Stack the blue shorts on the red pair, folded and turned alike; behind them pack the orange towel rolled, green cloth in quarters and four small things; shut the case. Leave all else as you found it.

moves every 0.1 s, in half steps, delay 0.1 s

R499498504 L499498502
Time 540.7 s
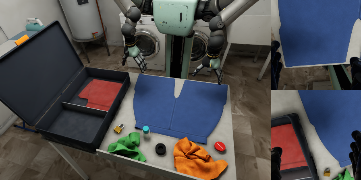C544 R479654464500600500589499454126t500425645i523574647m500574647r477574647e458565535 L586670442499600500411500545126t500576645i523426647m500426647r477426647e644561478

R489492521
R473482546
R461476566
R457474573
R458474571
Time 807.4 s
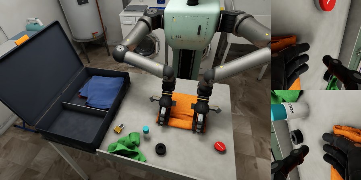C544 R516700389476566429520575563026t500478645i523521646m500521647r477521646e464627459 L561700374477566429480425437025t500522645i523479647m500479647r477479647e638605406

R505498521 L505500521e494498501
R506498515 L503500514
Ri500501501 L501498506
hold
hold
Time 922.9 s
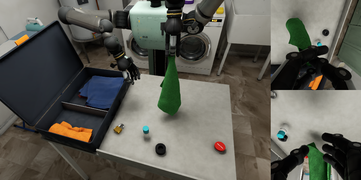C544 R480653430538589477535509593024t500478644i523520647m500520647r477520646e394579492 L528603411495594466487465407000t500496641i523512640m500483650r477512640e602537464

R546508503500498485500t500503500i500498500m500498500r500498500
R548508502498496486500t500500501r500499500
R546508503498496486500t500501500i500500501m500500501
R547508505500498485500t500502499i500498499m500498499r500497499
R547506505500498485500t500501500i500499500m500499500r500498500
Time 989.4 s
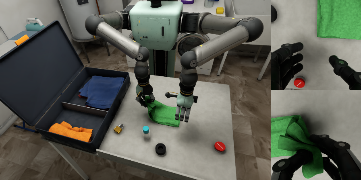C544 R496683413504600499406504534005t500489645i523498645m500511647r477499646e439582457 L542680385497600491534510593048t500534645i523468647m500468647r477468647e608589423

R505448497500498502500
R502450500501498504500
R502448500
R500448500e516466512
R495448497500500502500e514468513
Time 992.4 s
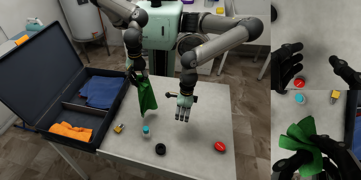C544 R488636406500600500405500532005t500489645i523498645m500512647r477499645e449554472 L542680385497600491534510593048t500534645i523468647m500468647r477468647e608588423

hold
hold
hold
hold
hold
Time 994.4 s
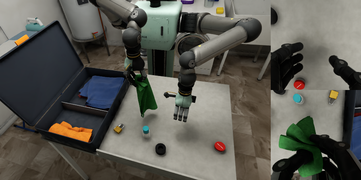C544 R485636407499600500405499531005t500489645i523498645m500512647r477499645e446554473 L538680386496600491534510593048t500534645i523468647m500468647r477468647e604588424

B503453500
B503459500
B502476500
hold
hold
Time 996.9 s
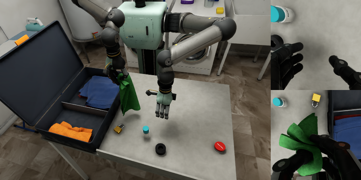C544 R465636412500600500405500532005t500489645i523498645m500512647r477499645e425554477 L518680391497600491534510593048t500534645i523468647m500468647r477468647e584588429

hold
hold
hold
hold
hold
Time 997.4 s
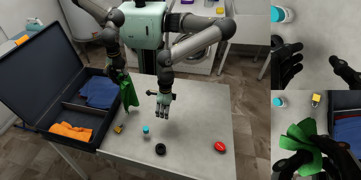C544 R465636412500600500405500532005t500489645i523498645m500512647r477499645e425554477 L518680391497600491534510593048t500534645i523468647m500468647r477468647e584588429

hold
hold
hold
hold
hold
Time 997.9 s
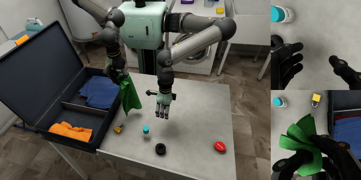C544 R465636412500600500405500532005t500489645i523498645m500512647r477499645e425554477 L518680391497600491534510593048t500534645i523468647m500468647r477468647e584588429

hold
hold
hold
hold
hold
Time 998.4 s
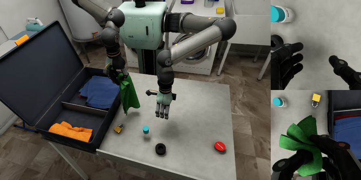C544 R465636412500600500405500532005t500489645i523498645m500512647r477499645e425554477 L518680391497600491534510593048t500534645i523468647m500468647r477468647e584588429

hold
hold
hold
hold
hold
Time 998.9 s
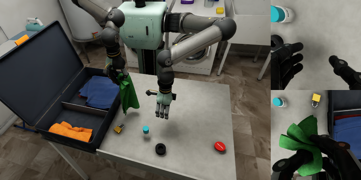C544 R465636412500600500405500532005t500489645i523498645m500512647r477499645e425554477 L518680391497600491534510593048t500534645i523468647m500468647r477468647e584588429

hold
hold
hold
hold
hold
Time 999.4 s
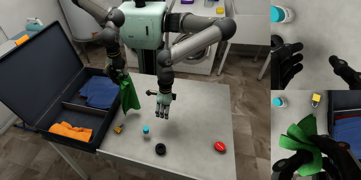C544 R465636412500600500405500532005t500489645i523498645m500512647r477499645e425554477 L518680391497600491534510593048t500534645i523468647m500468647r477468647e584588429

hold
hold
hold
hold
hold
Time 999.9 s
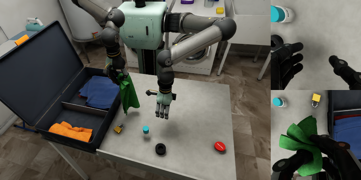C544 R465636412500600500405500532005t500489645i523498645m500512647r477499645e425554477 L518680391497600491534510593048t500534645i523468647m500468647r477468647e584588429

hold
hold
hold
hold
hold
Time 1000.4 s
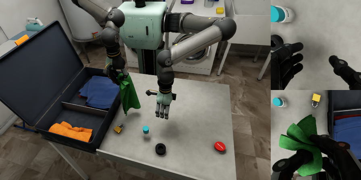C544 R465636412500600500405500532005t500489645i523498645m500512647r477499645e425554477 L518680391497600491534510593048t500534645i523468647m500468647r477468647e584588429

hold
L496494499500484500500t500503500i500496500m500496500r500496500e487490497
L492488494502468500500t500507500i500493500m500493500r500493500e476480496
L489486490502464501500t500510500i500490500m500490500r500490500e474484494
L488488493502464501500t500510500i500491500m500491500r500491500
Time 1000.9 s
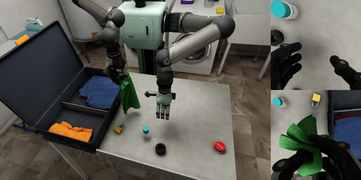C544 R465636412500600500405500532005t500489645i523498645m500512647r477499645e425554477 L517678390498600492520509598056t500537645i523464647m500464647r477464647e582586428

L490486492502462501500
L490488492504464501500t500504500
L489488490502464500500e478516487
L489490490502466500500e485548481
L495494495502480501500e494550485
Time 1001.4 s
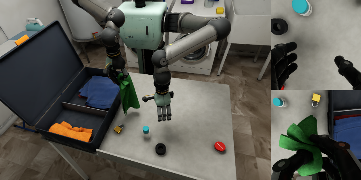C544 R465636412500600500405500532005t500489645i523498645m500512647r477499645e425554477 L515675387500600494486506599071t500545645i523457647m500457647r477457647e577587427

L500498500
L500496502500500500500
hold
hold
hold
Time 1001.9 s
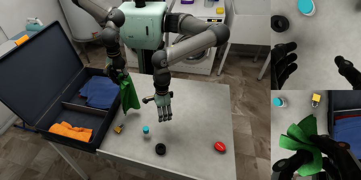C544 R465636412500600500405500532005t500489645i523498645m500512647r477499645e425554478 L515675386499600495480504598071t500545645i523457647m500457647r477456647e577593425

hold
hold
hold
hold
hold
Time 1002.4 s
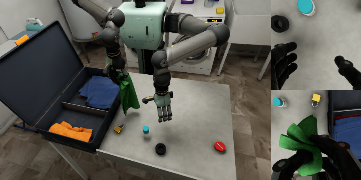C544 R465636412500600500405500532005t500489645i523498645m500512647r477499645e425554478 L515675386499600495480504598071t500545645i523457647m500457647r477456647e577593425

hold
hold
hold
hold
hold
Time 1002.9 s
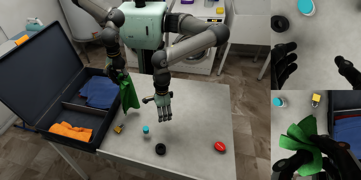C544 R465636412500600500405500532005t500489645i523498645m500512647r477499645e425554478 L515675386499600495480504598071t500545645i523457647m500457647r477456647e577593425

hold
hold
hold
hold
hold
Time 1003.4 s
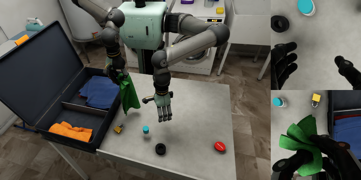C544 R465636412500600500405500532005t500489645i523498645m500512647r477499645e425554478 L515675386499600495480504598071t500545645i523457647m500457647r477456647e577593425

hold
hold
hold
hold
hold
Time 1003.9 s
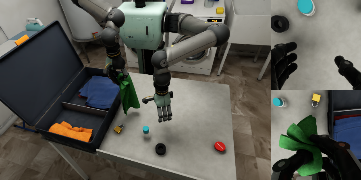C544 R465636412500600500405500532005t500489645i523498645m500512647r477499645e425554478 L515675386499600495480504598071t500545645i523457647m500457647r477456647e577593425

R494476500
R488454495e524480512
R482446492e530472519
R475454492e527480516
R464464489
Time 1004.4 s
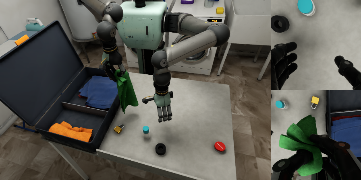C544 R462627410500600500405500531005t500489645i523498645m500512647r477499645e429550480 L515675386499600495480504598071t500545645i523457647m500457647r477456647e577592425

R454478489
R446486491
R447488493
R445490496
R448492497
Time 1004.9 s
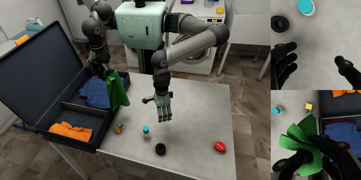C544 R449622406500600500405500531005t500489645i523498645m500512647r477499645e428548483 L514675386499600495480504598071t500545645i523457647m500457647r477456647e577592425

R446494497
R445496496
R446498497e485512491
R446500499
R444500500500500502500
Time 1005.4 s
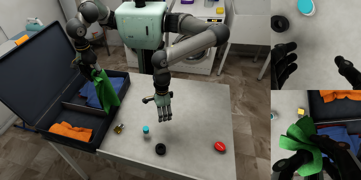C544 R435621405500600500405500531005t500489645i523498645m500512647r477499645e424548483 L515675386499600495480504598071t500545645i523457647m500457647r477456647e577592425

R444498498
R446498499500500502500
R446500499500500502500
R444502500501500504500
R445502502
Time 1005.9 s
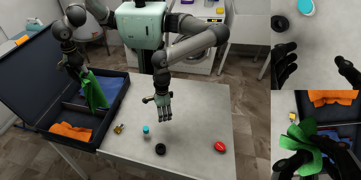C544 R420622403498600500405498531005t500489645i523498645m500512647r477499645e421549483 L515675386499600495480504598071t500545645i523457647m500457647r477456647e577593425

R445502502
R445502504500500502500
R448504505
R446504506500500502500
R446506508501500504500
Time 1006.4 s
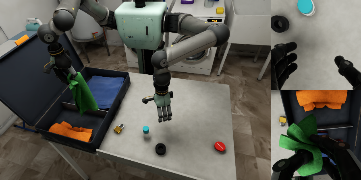C544 R405623403497600501405497531005t500489644i523498645m500512647r477499645e417553481 L514675386499600495480504598071t500545645i523457647m500457647r477456647e577593425

R449510511501500506500
R449514511
R449518511501500504500
R450520513501500506500
R452524512
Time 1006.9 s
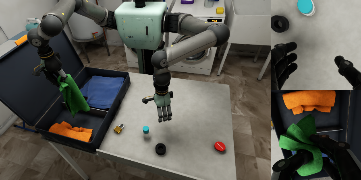C544 R391626405493600502405493531005t500489644i523498645m500512647r477499645e412558478 L514675386499600495480504598071t500545645i523457647m500457647r477456647e577593425

R454526514501500504500
R454526514501500504500
R456526513501500504500
R456526513501500506500
R456526513502500508500
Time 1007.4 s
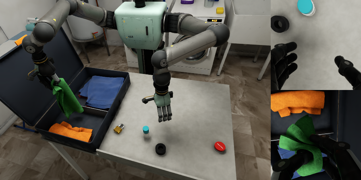C544 R379634407490599504406489531005t500490644i523498645m500512647r477499645e404561479 L514675386499600495480504598071t500545645i523457647m500457647r477456647e577592425

R456528515502500508500
R458528515502500510500
R460530514502500510500
R460530514502500510500
R461532516502500510500
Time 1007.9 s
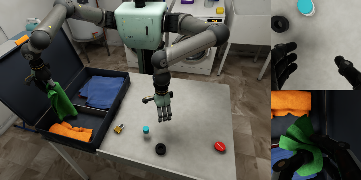C544 R367642410482598506407481531005t500490644i523498645m500512647r477499645e399565479 L514675386499600495480504598071t500545645i523457647m500457647r477456647e577593425

R461534516503500512500
R465530515502500510500
R480518509
hold
hold
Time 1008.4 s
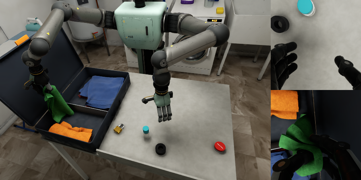C544 R358649413475597508408474531005t500490644i523498645m500512648r477499645e394569479 L514675386499600495480504598071t500545645i523457647m500457647r477456647e577593425

hold
hold
hold
hold
hold
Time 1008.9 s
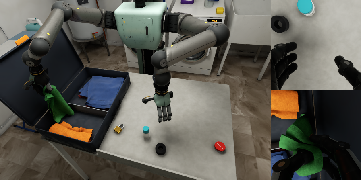C544 R358649413475596508408474531005t500490644i523498645m500512648r477499645e394569480 L514675386499600495480505598071t500545645i523457647m500457647r477456647e577592425

hold
hold
hold
hold
R505514503501500504500
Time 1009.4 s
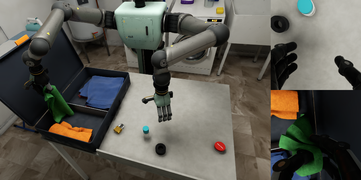C544 R359649413475596508408474531005t500490644i523498645m500512648r477499645e394569480 L514675386499600495480504598071t500545645i523457647m500457647r477456647e577592425

R511528501
R522528496501500504500
R529516493
R535508493500500502500
R535504493
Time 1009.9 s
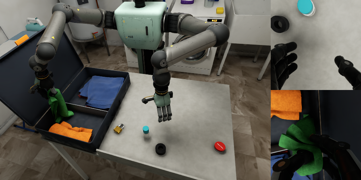C544 R363654411472596509409471530004t500490644i523498645m500512648r477499645e395571478 L514675386499600495480504598071t500545645i523457647m500457647r477456647e577592425

R537502492
R537502492
R535504491
R535508491
R535510491
